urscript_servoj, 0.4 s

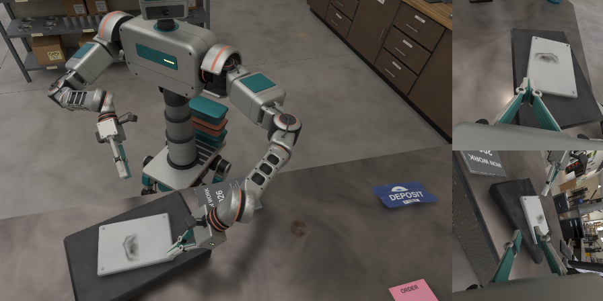R joints 69 5 -68 101 -159 73 -64, 561 203 153, 48 70 -52, 47 30 83, 34. L joints 86 67 -82 70 -79 73 -72, 683 496 114, 48 -51 -71, -72 -69 1, 0. Torso joints 336. Camera 934 797 947, -59 -33 -73, -51 86 3
servoj([1.2055, 0.0957, -1.1895, 1.7657, -2.7834, 1.2765, -1.1140]) # right
rq_move(195) # right
servoj([1.4993, 1.1719, -1.4386, 1.2146, -1.3859, 1.2779, -1.2531]) # left
rq_move(255) # left
set_torso([0.336])

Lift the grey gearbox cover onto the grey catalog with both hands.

servoj([1.4004, -0.0815, -1.4997, 1.4398, -2.8789, 1.0045, -0.7942]) # right
servoj([1.5502, 0.8725, -1.4869, 0.8187, -1.3584, 1.3685, -1.4341]) # left
rq_move(254) # left
